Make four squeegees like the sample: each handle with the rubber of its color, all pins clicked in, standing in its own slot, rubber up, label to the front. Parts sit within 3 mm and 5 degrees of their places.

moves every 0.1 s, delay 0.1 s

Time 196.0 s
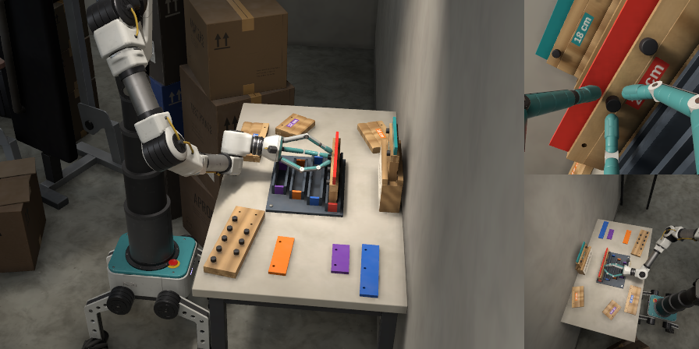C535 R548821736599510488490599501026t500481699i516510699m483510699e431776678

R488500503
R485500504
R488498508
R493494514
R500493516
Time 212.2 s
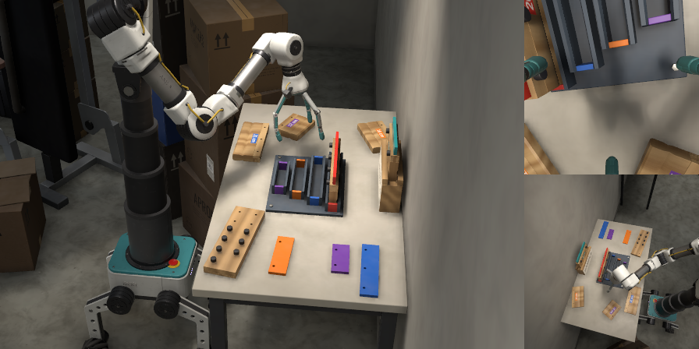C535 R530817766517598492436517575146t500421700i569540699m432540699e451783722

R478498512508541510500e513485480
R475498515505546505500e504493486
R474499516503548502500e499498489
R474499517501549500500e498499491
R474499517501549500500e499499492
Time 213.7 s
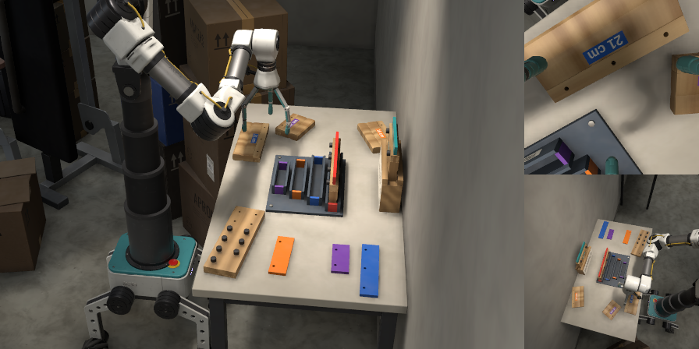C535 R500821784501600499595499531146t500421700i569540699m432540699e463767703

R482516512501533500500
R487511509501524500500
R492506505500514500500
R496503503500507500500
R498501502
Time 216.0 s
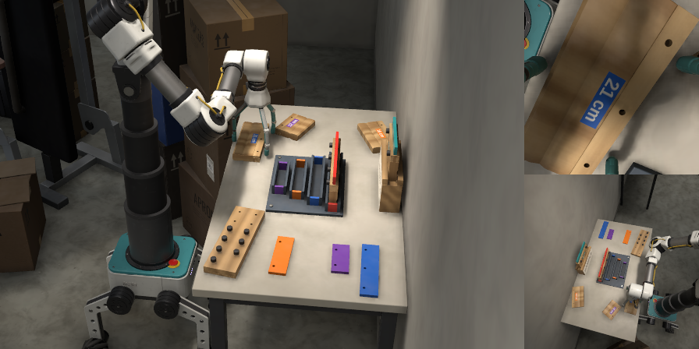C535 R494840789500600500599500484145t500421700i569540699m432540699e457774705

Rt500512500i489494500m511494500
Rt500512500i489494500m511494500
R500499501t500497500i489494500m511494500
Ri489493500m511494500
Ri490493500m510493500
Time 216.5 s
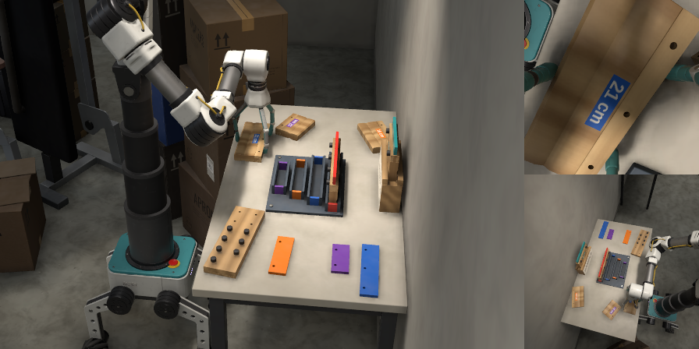C535 R494840789500600500599500484116t500433699i554532699m446533699e457774705

Rt500503500i499499500m501498500
Rt500511500i494496500m505496500
Rt500516500i488492499m512492499
Rt500518501i484490499m516490499
hold
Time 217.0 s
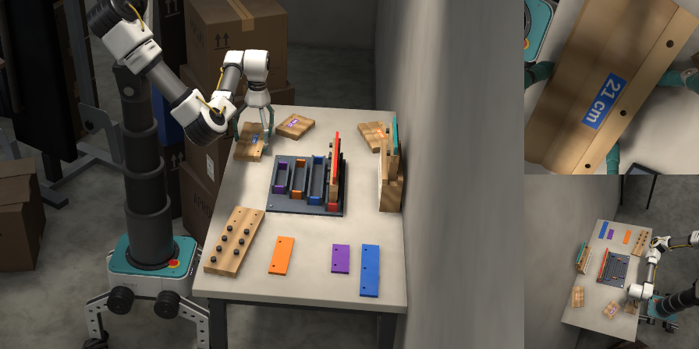C535 R494840789500600500599500484101t500431699i542528699m457528699e457774705

R499497501i490490499
R499495501m508490499
R500489501
R500481501
R499474501e508491497
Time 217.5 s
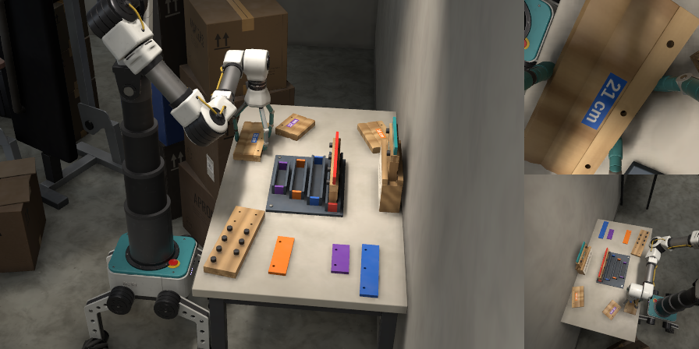C535 R494839789500600500599500484096t500431699i538528699m461528699e457774705

R499468502
R499469501
R499474501e511487496
R499482501e510488496
R499490501500500501500
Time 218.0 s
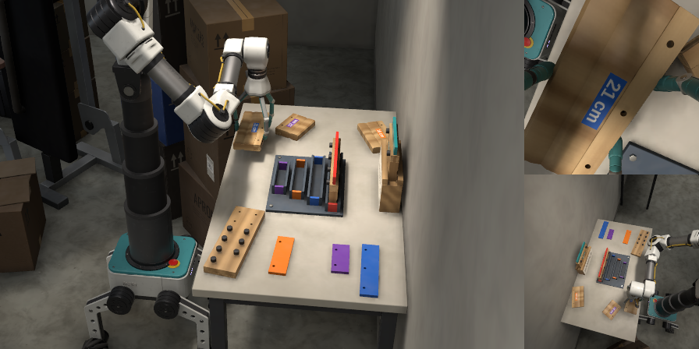C535 R494829789501600500599499484096t500431699i538528699m462528699e460770705

hold
hold
hold
R500498499500496500500
R500497496500490500500
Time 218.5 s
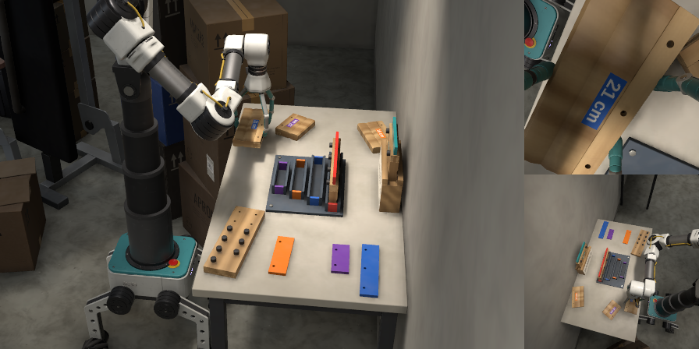C535 R494826789500600500599500484096t500431699i538528699m462528699e462768704

R501496491500481500500
R502494486500472500500
R504493481500464500500
R505492477500457500500
R505492475500454501500
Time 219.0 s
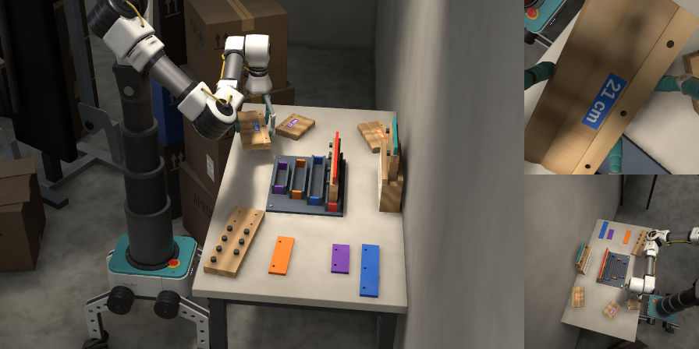C535 R495825783500600500598500518096t500431699i538528699m462528699e464764699

R505492474500452501500e507471470
R505493474500452500500e506471471
R505494474500451500500
R505496474500451500500
R505497474499451501500
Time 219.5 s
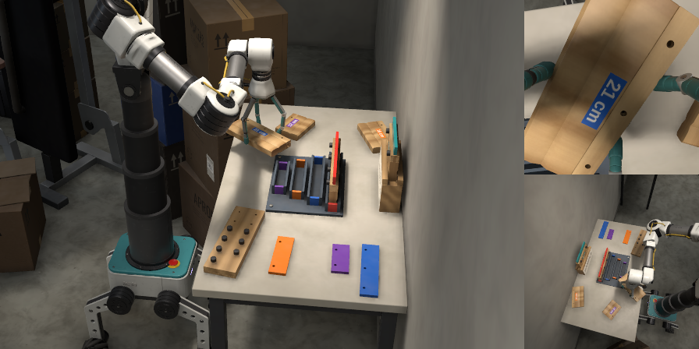C535 R497823771500600501559499580096t500431699i538528699m462528699e466751685

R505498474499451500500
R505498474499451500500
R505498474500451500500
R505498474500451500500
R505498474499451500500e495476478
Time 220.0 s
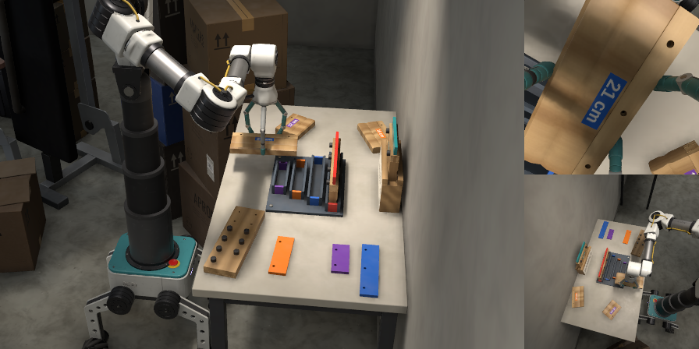C535 R499823761500600500501500600096t500431699i538528699m462528699e465744678

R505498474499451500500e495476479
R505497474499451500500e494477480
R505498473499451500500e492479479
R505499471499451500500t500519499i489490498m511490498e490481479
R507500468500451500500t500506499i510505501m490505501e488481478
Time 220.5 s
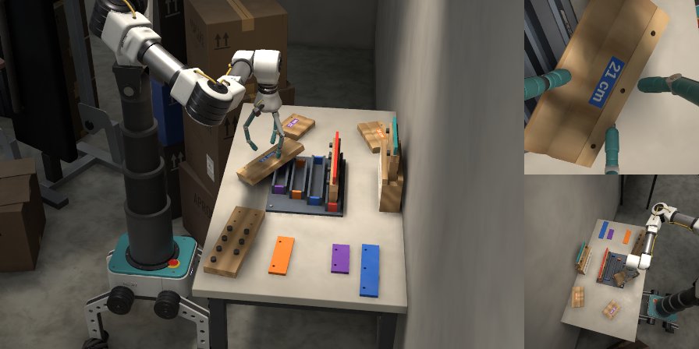C535 R502823749500600500432500573067t500450700i530517698m470517698e462734668

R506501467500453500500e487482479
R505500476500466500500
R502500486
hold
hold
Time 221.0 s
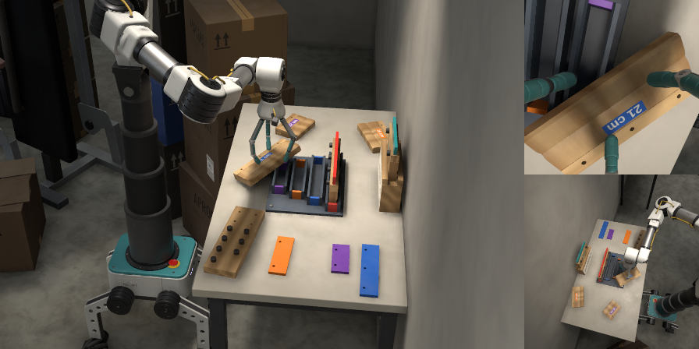C535 R504823740500600500407500538082t500452699i541524699m459524699e459729663

hold
hold
R497498504500504497500t500496500i503502500m497502500
R494498507501509494500t500490500i508505500m492505500
R488497513502518489500t500486500i513507500m488507500
R484496519503525484500t500484500i515508500m485508500
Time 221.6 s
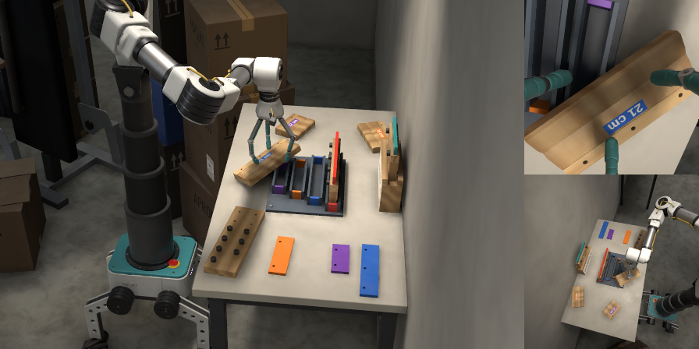C535 R503823741506600500411505545100t500443699i549528699m451528700e457731662

R481495523503530480500t500483500i515509500m485509500
R480495525503532479500t500483500i515509500m485509500
R483496522503527482500
R488496517503520487500
R493497510502512492500
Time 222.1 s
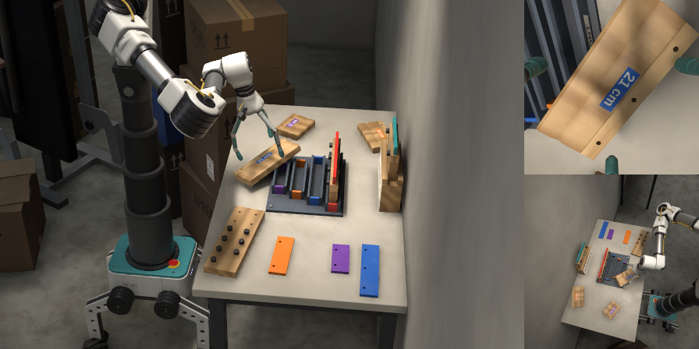C535 R498821749530595497438522575145t500421699i568540700m432540700e454742664

hold
hold
hold
hold
R500504501
R500509501
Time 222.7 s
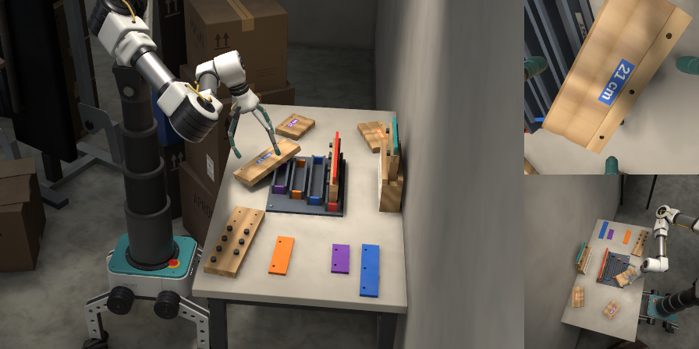C535 R498821750533594496443523579145t500421699i569540699m432540700e453744665

R500518501
R499523501500500501500
R499526501
R499523501
R500517501
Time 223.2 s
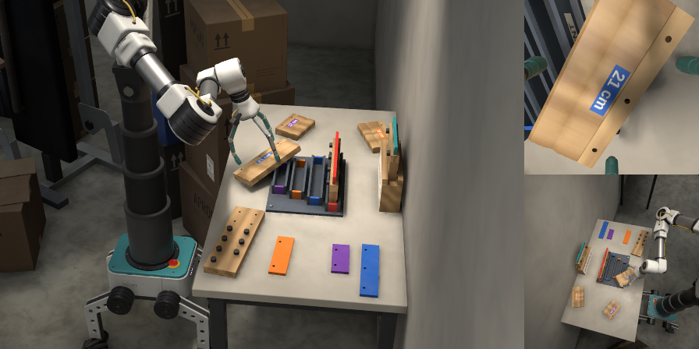C535 R498829750532595496443523579145t500421699i569540699m432540700e452748666

R499511501
R499506501
R499502501
hold
hold
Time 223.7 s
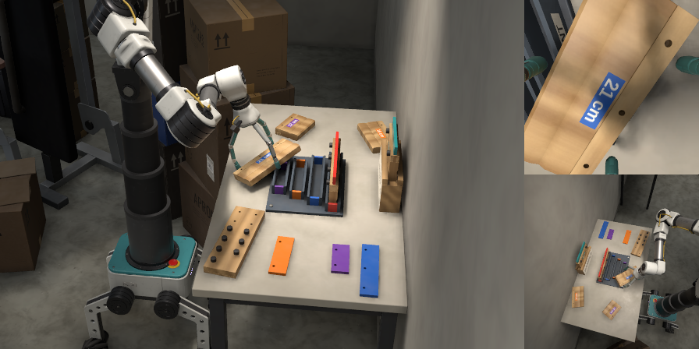C535 R498833750532595496443523579145t500421699i569540699m432540700e451749667

Rt500503500i498499500m502499500
Rt500509500i493496500m507496500
Rt500513500i490494500m510494500
Rt500513500i490494500m510494500
Rt500499500i489494500m510494500
Rt500495500i489494500m510494500
Ri489494500m510493500
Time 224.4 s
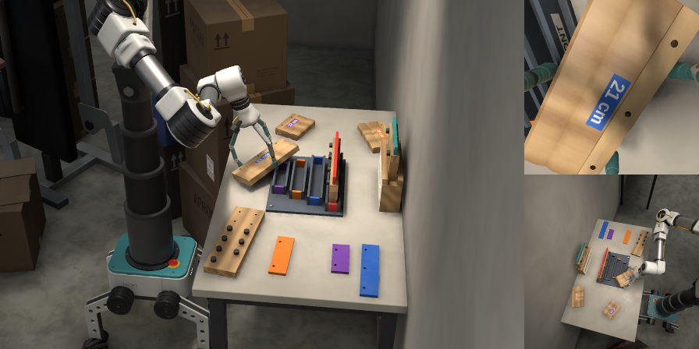C535 R498833750532595496442522579118t500431699i554532699m444533699e451749666

Ri490493500m510493500
Rt500503500i499498500m501499500
Rt500510501i494495500m506496500
Rt500516501i488492499m512492499
Rt500517501i484490499m516489499
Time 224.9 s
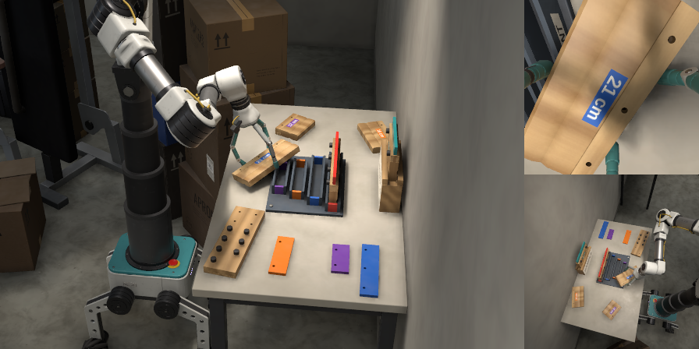C535 R498833750532595496443522579107t500429699i546528699m453529699e451749666

hold
R499497502t500519500i488489498m512489498
R499494501
R499486501
R499477501
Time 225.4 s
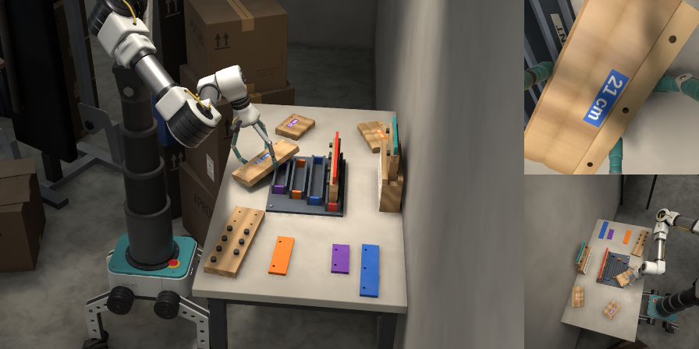C535 R498833750532595496442522579095t500431699i537527699m462528699e451749666

R499470501
R499468501
R499471502e506485496
R499477502499500500500
R499485502
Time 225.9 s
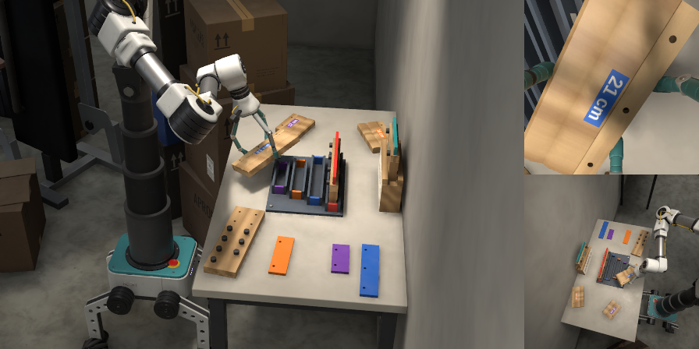C535 R498822750532595497443522579095t500432699i537527699m462528699e454744665

hold
R499496501
hold
hold
R501498499500497503500
R503498497499494507500
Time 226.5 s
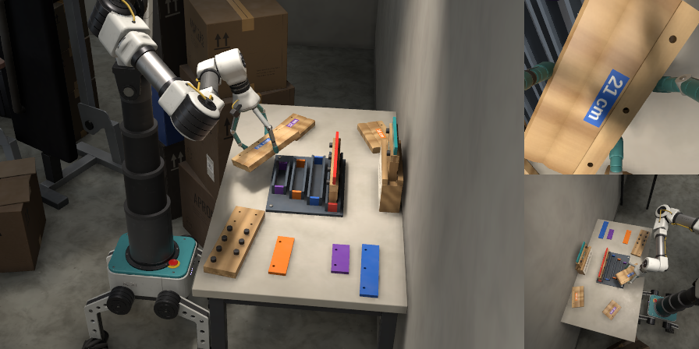C535 R498820750532595496442522579095t500432699i537527699m462528699e454743665

R506497492499488514500
R510497489499481520500
R513497483498472522500
R515497479498465520500
R515498474498461514500
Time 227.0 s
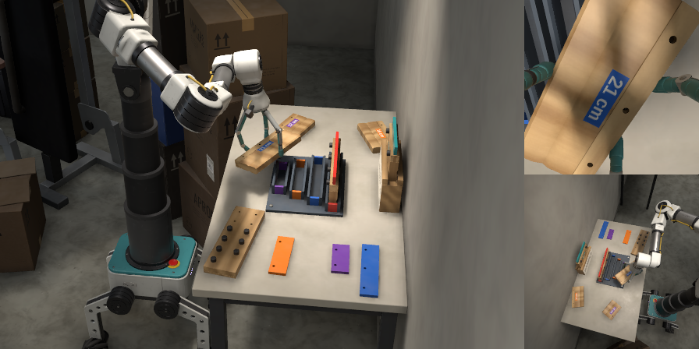C535 R500820746513599499425511565094t500432699i537527699m463528699e457735663

R514502472498460507500
R512510474499465503500i493488499m507488499
R509517479499473500500
R506521487499483499500
R502522494
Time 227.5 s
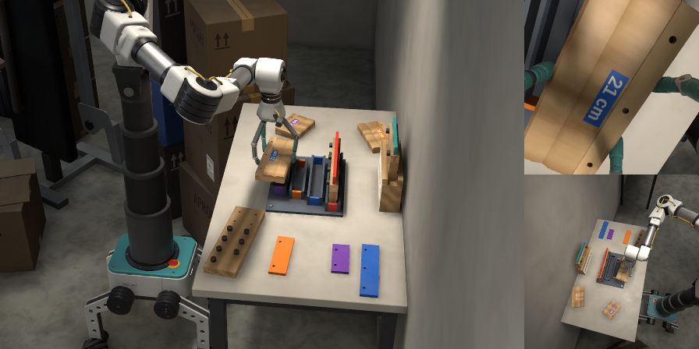C535 R505824735501600500402501518094t500431699i537527699m463528699e456729660

R500517499
R499510501
R500504501
hold
R499499501
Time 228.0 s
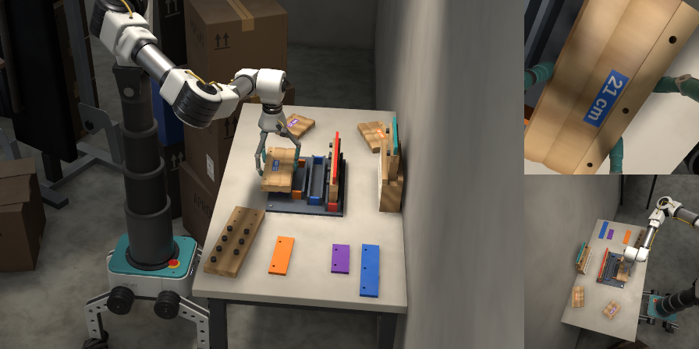C535 R505830734501600499401501513094t500431699i537527699m463528699e456731661

hold
Ri493487499
hold
R499499501t500509501i497493500m503494500
R499498501t500501500i500501500m500501500
Rt500499500i501501500m499501500
R499497501t500499500i502501500m498501500
R499496501t500498500m498500500
R499494501t500498500i503501500m497501500
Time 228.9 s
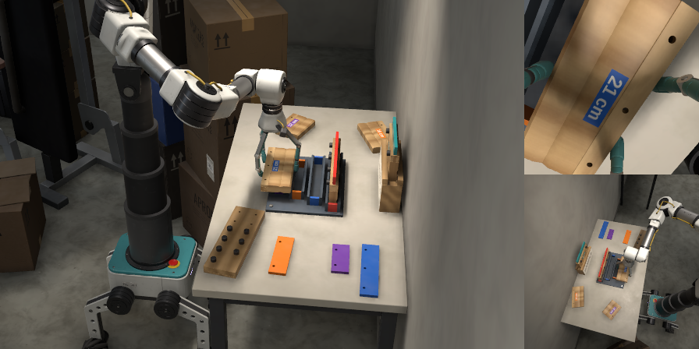C535 R505830734502600499401502513099t500429699i538529699m461530699e456731661

R499491501t500492500i514504500m486504500
R500486501t500488500i527510500m474509500
R500481501t500486500i526510500m475509500
R499478501t500492500i515506500m485505500
R499480501t500499500
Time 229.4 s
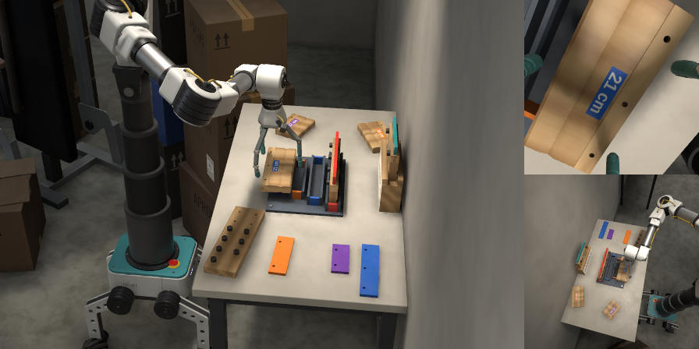C535 R506825734502600499401502513146t500414699i565539699m435539699e456729660

Rt500503500
Rt500504500i500499500
R499497502t500504500
Rt500504500
Rt500504500
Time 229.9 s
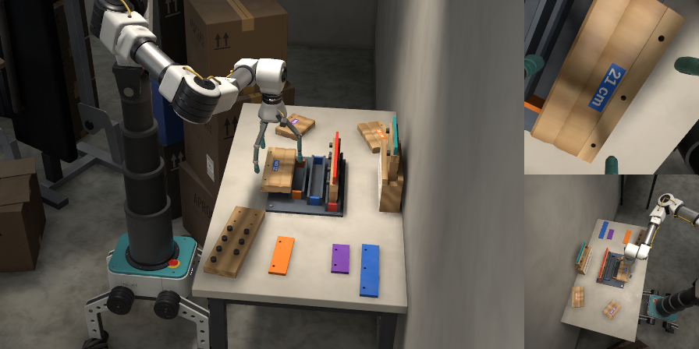C535 R505821734502600499401502513145t500419699i567539699m432539699e456727659

Rt500503500i497498500m503498500
R497499501500500496500t500508500i492496500m508495500
R493500501499500491500t500512500i489494500m511494500
R486501501498500482500t500513500i489494500m511494500
R481502501497499474500t500513500i489494500m511494500
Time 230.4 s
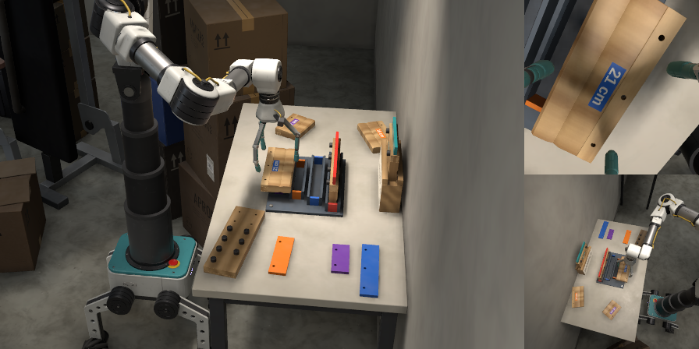C535 R505821734507600499401507513123t500431699i558534699m442534699e455728659

R476502503496499468500t500513500i489494500m511493500
R474502504496499464500t500513500i489494500m511493500
R474503505496500462500t500513500i489494500m511494500e463537492
R475505505497499460500t500512500i490494500m511494500
R477508504497499459500t500512500i490494500m511494500
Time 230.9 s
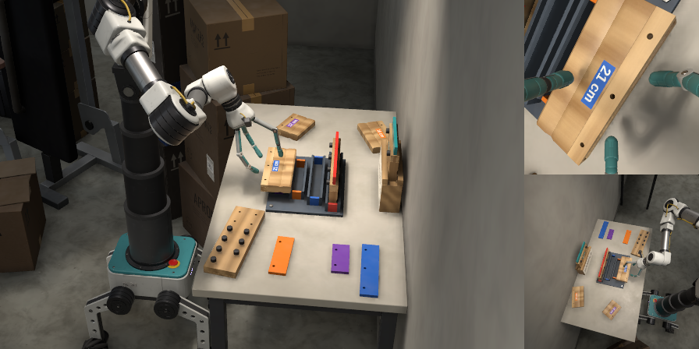C535 R499822733550586493415551510083t500452699i541524699m459524699e442739654

R477515504496499457500t500502500i498498500m502499500
R479521504495499455500t500511499i486491498m514492498
R483527504495499454500t500502500i498499500m502499500e472557527
R489529504495499455500t500504501i498499501m502499501e478554533
R499526503496498461500i503502501e483547533
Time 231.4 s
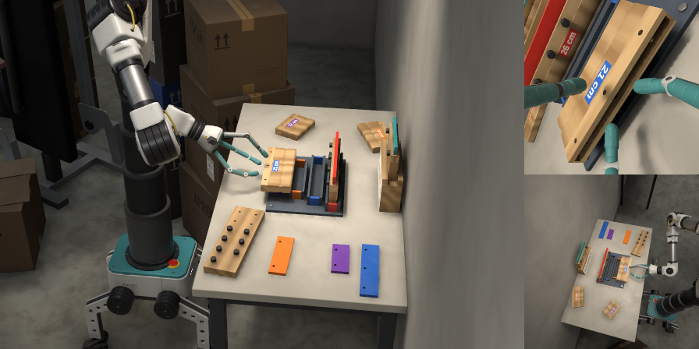C535 R495828733592536488464593504059t500463699i531518699m470518699e428764662

R508520502497498468500t500501500e486537529
R516513500498499478500e492523521
R519508499498500487500
R517503499499500494500
R513501500
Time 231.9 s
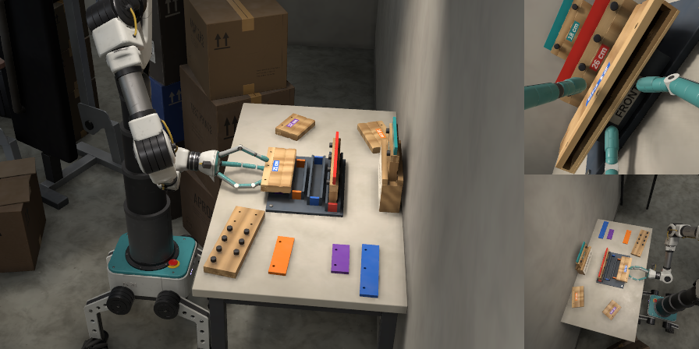C535 R500832733599506488494600501060t500464699i531518699m468518700e425774671

hold
hold
hold
hold
Rt500503500i497498500m503498500
Rt500509500i492496500m508495500
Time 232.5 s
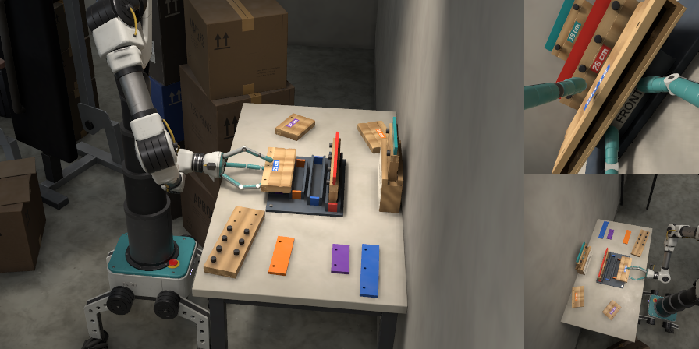C535 R502832733599505488495600501059t500464699i531518699m469518700e426774672

Rt500512500i490494500m511494500
Rt500512500i490494500m511494500
Rt500512500i490494500m511494500
Rt500502500i497498500m503498499
Rt500508497i491494496m509493496
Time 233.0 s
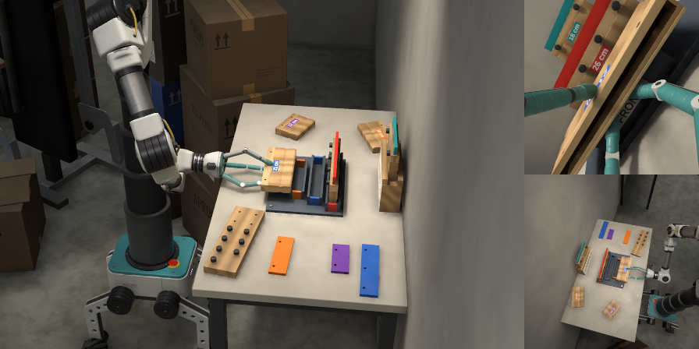C535 R502832733599505488495600501031t500477700i518512700m482512700e426774672

Rt500515494i484488493m516488492
R500498501500500501500t500518493i482487492m518487492
R500494501500500504500t500520494i486486494m515486494
R501489501501500510500t500519495i486487494m514487494
R504482500502500520500t500518495
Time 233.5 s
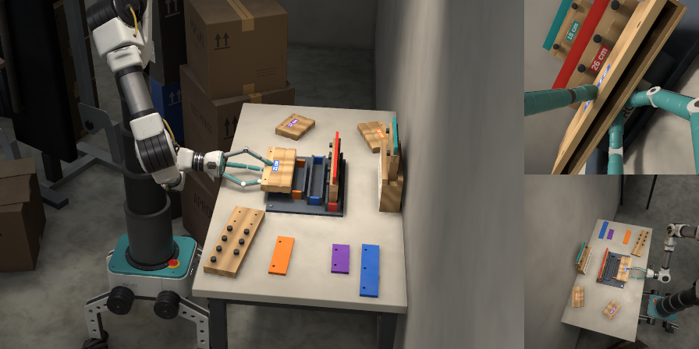C535 R503832733599508488492600501020t500478698i509511697m492511697e427773671

R507474499503500529500i489488495m511487495
R512467499504500538500e507453461
R516464499505500543500e512449464
R519465501506500543500e516452472
R518468502506499542500
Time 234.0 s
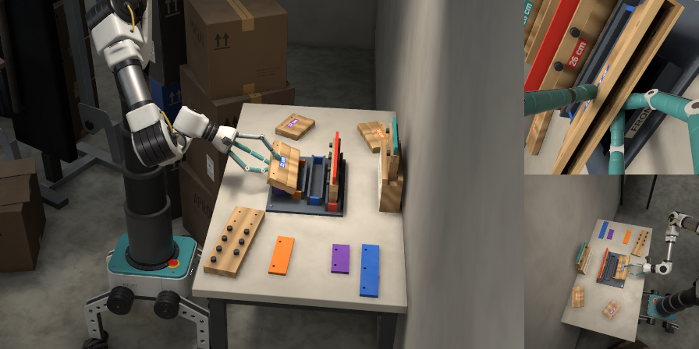C535 R508823731582556489444583507017t500478699i506510696m495510696e430756657

R519471502505499540500
R520474501505499539500
R522477501504499539500
R524480500505501539500
R526481500506503540500
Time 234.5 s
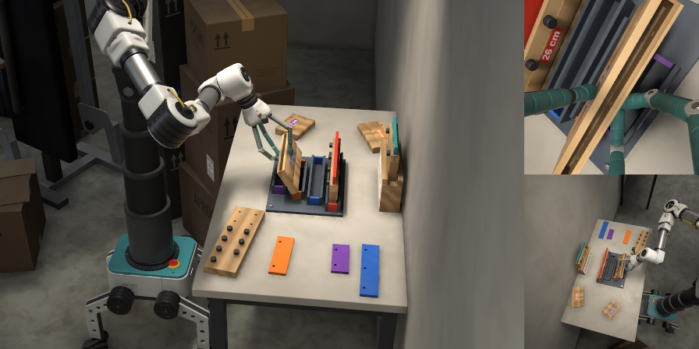C535 R515817731540591494409541511017t500478699i506510696m495510696e445738655

R523481501507510536500
R517482502507518530500
R507484503506529520500
R500486503504539512500
R496489502502546506500
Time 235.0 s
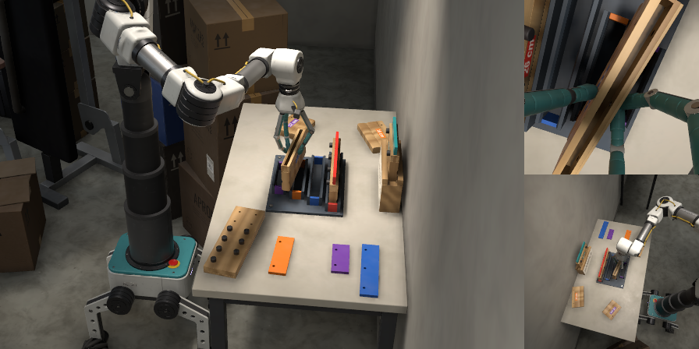C535 R519811731502600499408502540017t500478699i506510696m495510696e458730662

R495492502501550502500
R496495501500551501500e496505498
R497496501500551500500e497504499
R497497501500551500500e497504499
R497496502500551500500
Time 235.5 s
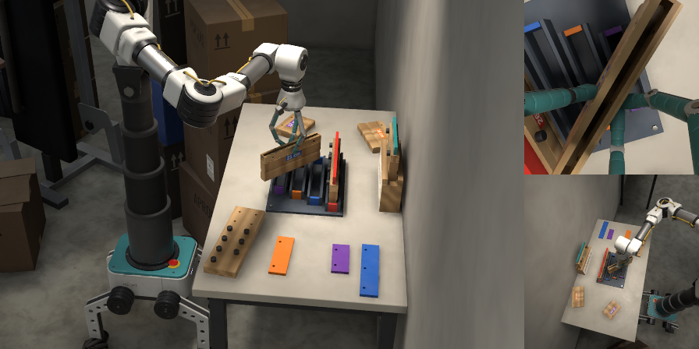C535 R518810731500600500457500590017t500478699i506510696m495510696e457732663

R498496501500552500500
R498497501500552500500
R499498501500551500500
R499498502500551500500
R501498501500551500500
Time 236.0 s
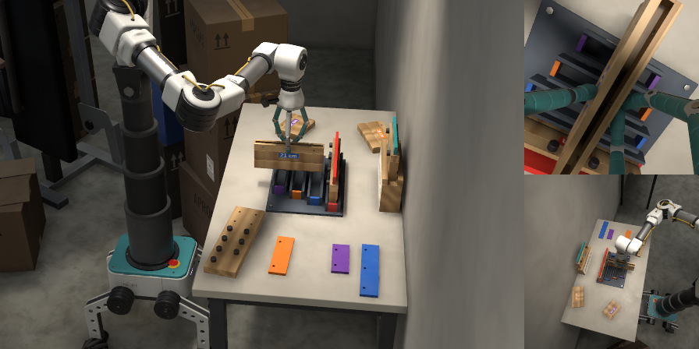C535 R518809731500600500528500596017t500478699i506510696m495510696e456736663

R502498501499551500500
R507498501499551500500e501506504
R511498500499551500500e503505505
R516498500500550499500
R520498500500550499500
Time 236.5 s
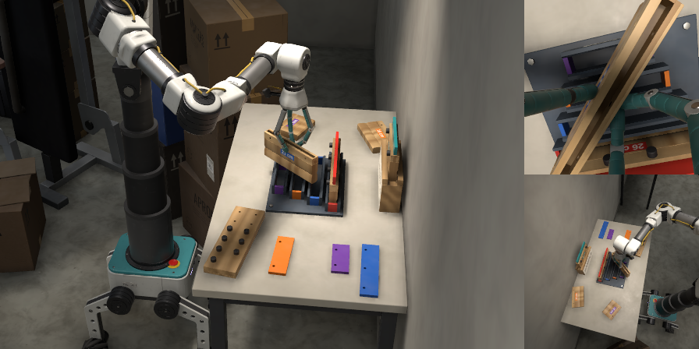C535 R520809731500600500580500560017t500478699i506510696m495510696e457738665

R526499499499546499500
R531500499498542500500
R536501499497535500500
R538503499496527500500
R534502499496519500500
